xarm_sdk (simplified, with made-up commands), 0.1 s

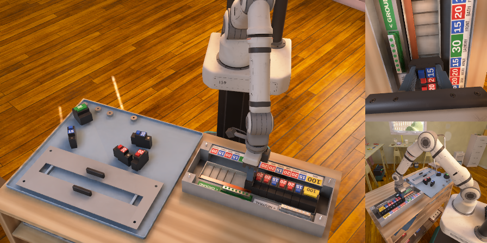R 591 107 890, 0 -1 -100, -98 22 0, 39. Base. Camera 1563 72 2003, -72 -14 -68, -18 98 -2
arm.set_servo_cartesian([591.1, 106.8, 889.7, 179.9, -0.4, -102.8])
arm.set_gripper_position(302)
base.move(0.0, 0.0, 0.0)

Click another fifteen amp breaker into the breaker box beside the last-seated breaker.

arm.set_servo_cartesian([590.7, 106.7, 880.5, 179.9, -0.4, -102.8])
arm.set_gripper_position(10)
